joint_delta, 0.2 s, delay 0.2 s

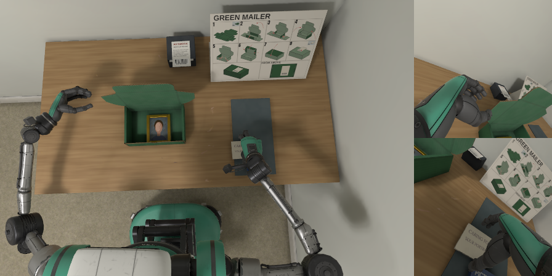R joints 51 97 -49 126 64 -48 41, 471 -352 846, 0 0 -100, 100 3 0, 88, tips 15 -5 125, 24 98 125, 6 98 125, -10 40 66, -21 39 59. L joints 47 51 -21 88 104 -43 31, 652 226 984, 15 -94 -31, -99 -15 -3, 32, tips 15 -23 125, 21 -70 125, 4 -70 126, -13 -71 122, -28 -72 109. Torso joints 177. Base. Camera 324 -196 1928, 18 -1 -98, -3 -100 0

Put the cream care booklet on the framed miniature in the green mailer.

R480483481489455522521497t500502500i500497500m500497500r500500499l499500500 L499500500500500500500500t500500500i500499500l500500500
